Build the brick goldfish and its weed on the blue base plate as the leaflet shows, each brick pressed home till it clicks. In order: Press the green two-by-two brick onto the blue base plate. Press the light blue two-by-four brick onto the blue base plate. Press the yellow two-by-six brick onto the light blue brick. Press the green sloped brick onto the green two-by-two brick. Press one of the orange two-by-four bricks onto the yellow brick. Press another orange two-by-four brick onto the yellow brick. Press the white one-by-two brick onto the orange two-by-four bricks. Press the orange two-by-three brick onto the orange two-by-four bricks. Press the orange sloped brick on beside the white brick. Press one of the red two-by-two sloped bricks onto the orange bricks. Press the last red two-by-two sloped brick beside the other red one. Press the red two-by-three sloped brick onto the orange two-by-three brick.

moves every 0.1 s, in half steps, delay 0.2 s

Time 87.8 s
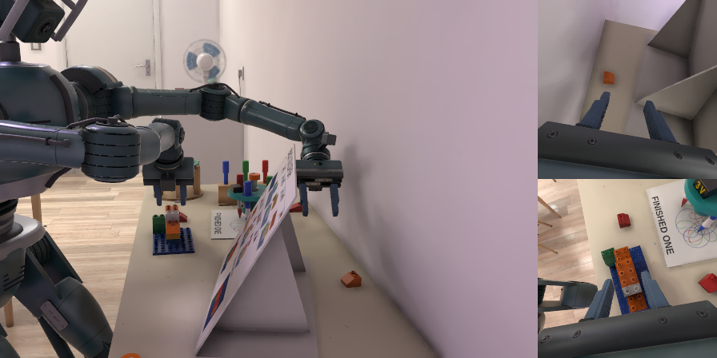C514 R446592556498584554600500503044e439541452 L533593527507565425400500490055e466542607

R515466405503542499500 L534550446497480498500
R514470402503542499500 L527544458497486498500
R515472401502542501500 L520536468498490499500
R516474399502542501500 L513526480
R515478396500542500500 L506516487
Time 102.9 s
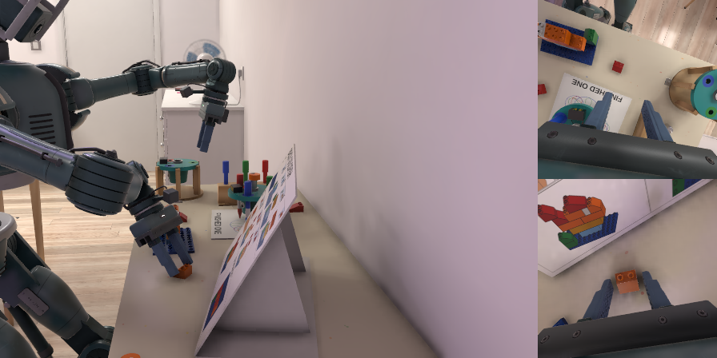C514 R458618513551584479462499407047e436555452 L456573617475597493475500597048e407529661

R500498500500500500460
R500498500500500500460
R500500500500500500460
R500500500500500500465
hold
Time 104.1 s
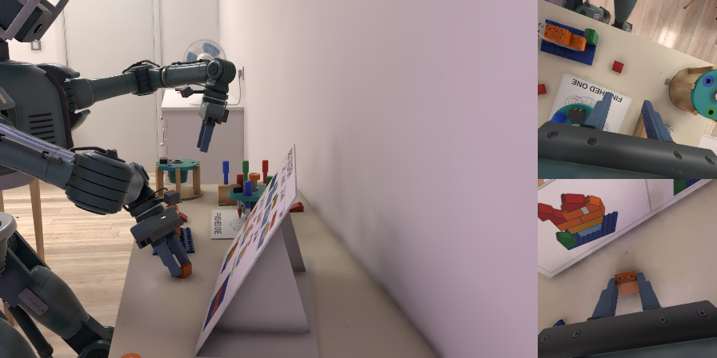C514 R458615513551584480464500407030e436552451 L456573617475597493475500597048e407529661

R499448528501450503500
R499448532501446503500e493450474
R497452536500444504500
R494456536500444504500
R493460538501442503500
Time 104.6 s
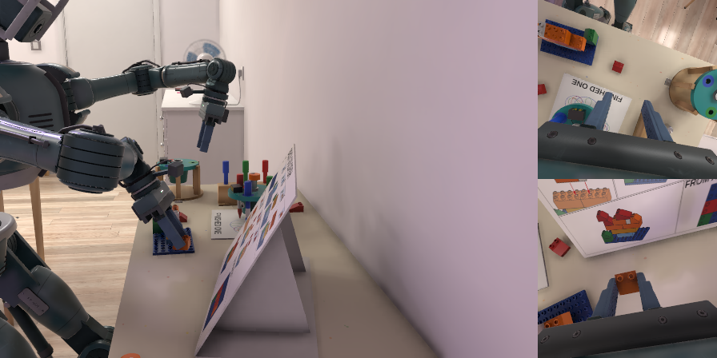C514 R458603519553585500500500400030e435543446 L456573617475597493475500597048e407529661

R493464538500442500500
R490468539500444500500
R489472540500444500500e494476494
R489476540500444500500e497478498
R487482539500444500500e498486499
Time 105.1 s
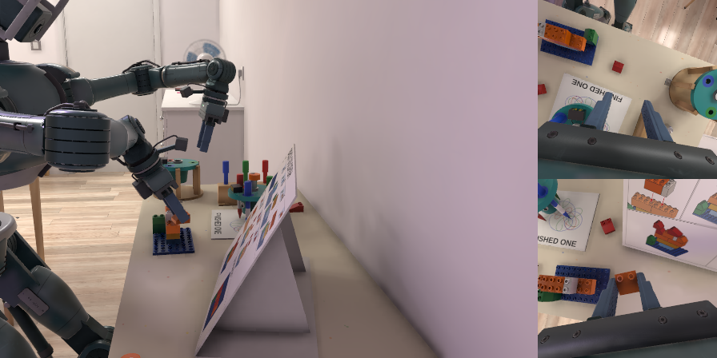C514 R456592529544586525550500413030e433535441 L456573617475597493475500597048e407529661

R486486538501444498500e500492500
R486492538503444499500
R485496535503446499500
R484502533503446499500
R484506533503446499500
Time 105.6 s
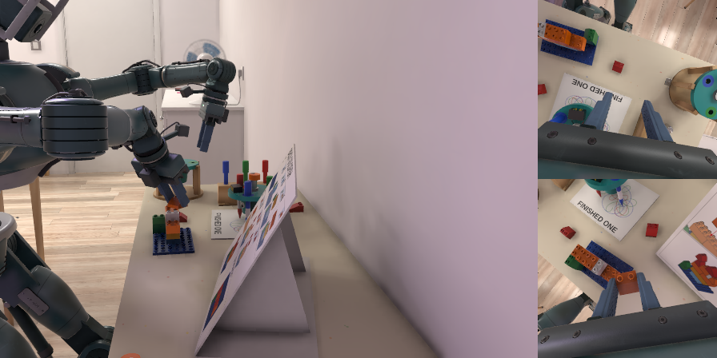C514 R452588540526586545586500449030e433532441 L456572617475597493475500597048e407529661

R485510531503448499500
R486514526503450499500
R489516521503454499500
R489518517501462498500
R493518512501472498500
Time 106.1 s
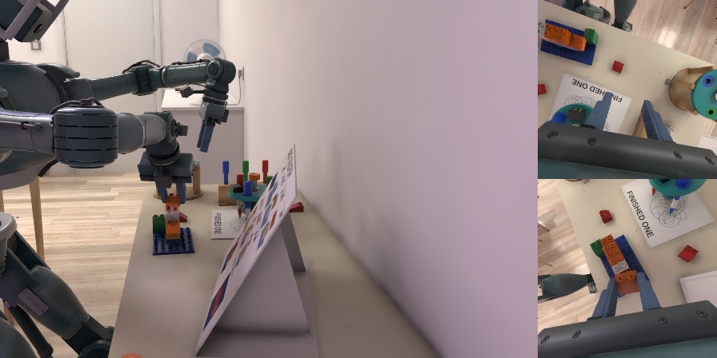C514 R449590548502584554600501495030e435536445 L456573617475597493475500597048e407529661

R496518507501482498500
R499516502500490500500
R498510499500496500500
R500504500
hold
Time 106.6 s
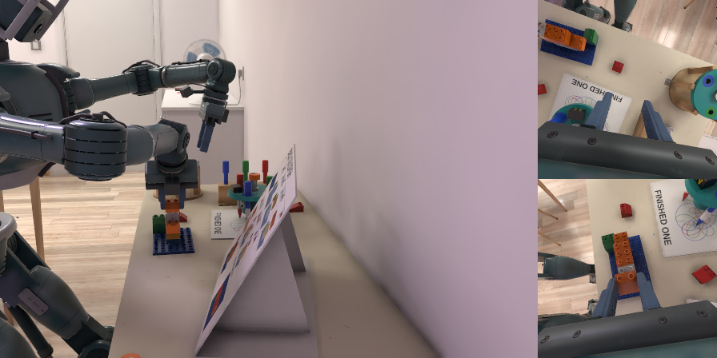C514 R447595551490584553598500519030e437541448 L456573617475597493475500597048e407529661

hold
R498512499497500508500
R498524499496500514500
R499526502498500515500e504514512
R500520504497500512500e504510512
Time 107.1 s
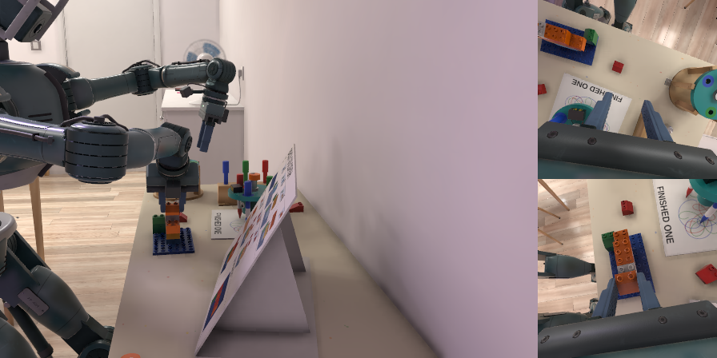C514 R447597551487584553598504519030e437542449 L456573617475597493475500597048e407529661

R501516503e504508509
R499514502e501508506
R502510501e501506503
R503506502e502498504
R503508502500500496500e500500500
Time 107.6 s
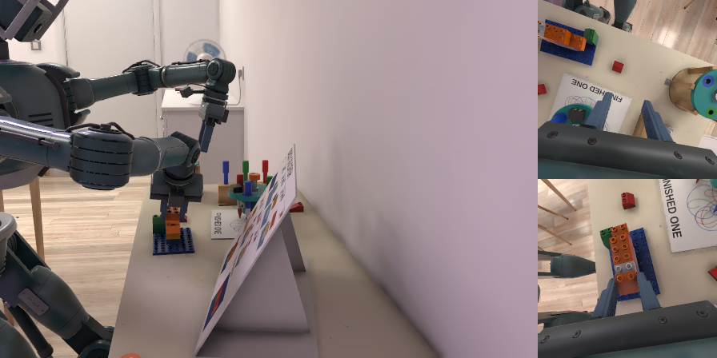C514 R447601551481584552598511519030e438545451 L456572617476597493475500597048e407529661

R502510501503500488500e497500493
R498514499502500485500
R498518496500500488500
R499516497499500494500
R499514497
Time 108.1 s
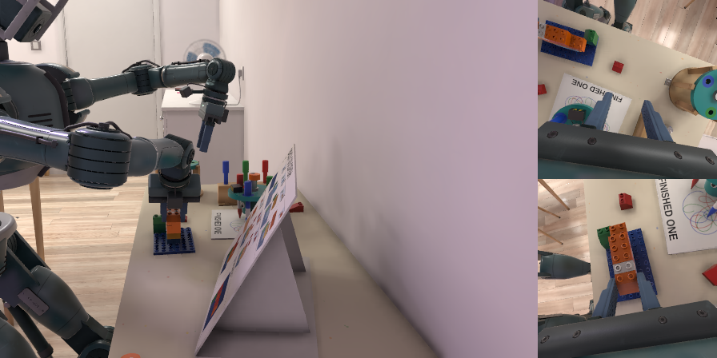C514 R447602552489584553598501519030e437544450 L456573617475597493475500597048e407529661

hold
hold
R499508497
R498504499497500501514
R500502500
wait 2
R500496500
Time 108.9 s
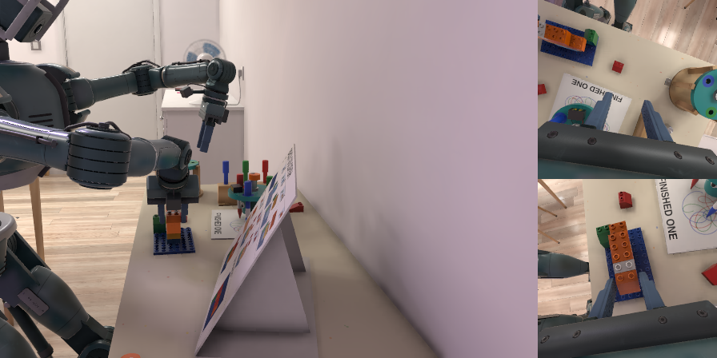C514 R447603551489584553598501519042e437544450 L456573617475597493475500597048e407529661

R502484497500502500500
R503470495500506500500
R514466497502516501500
R524470499502528501500
R538474503503540499500
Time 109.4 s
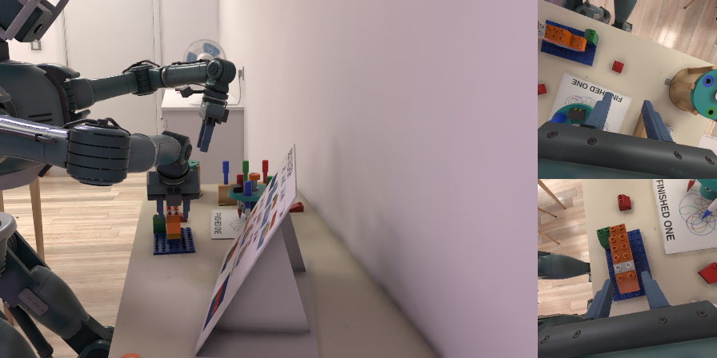C514 R447599551490584553599501517044e437542449 L456573617475597493475500597048e407529661

R547480504503546499521
R558488506503550499500
R565494510504550498500
R568504512504550498500e511494521
R571510511504552498500e512500529
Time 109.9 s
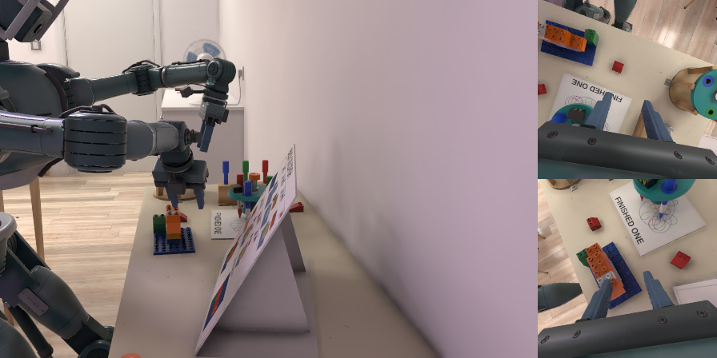C514 R458593551510583555598501481055e437537449 L456573617475597493475500597048e407529661

R571518511504552498500e515506533
R566526511504550498500
R556526509502546497500
R545528507501542498500
R535526508501536498500
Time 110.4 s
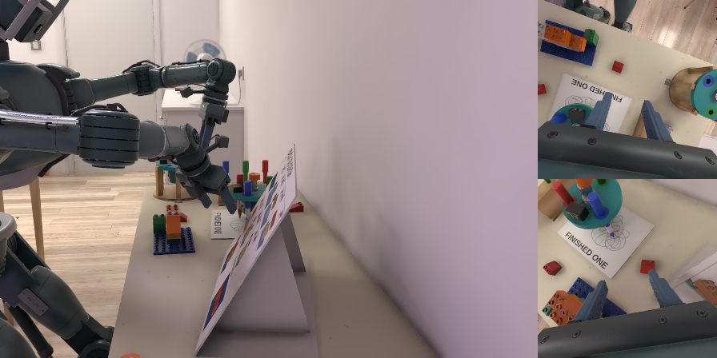C514 R478597555538581545577500436065e441540459 L456573617475597493475500597048e407529661

R526526507500528500500
R517522503500518500500
R508518503
R502510501500504500500
R500502500
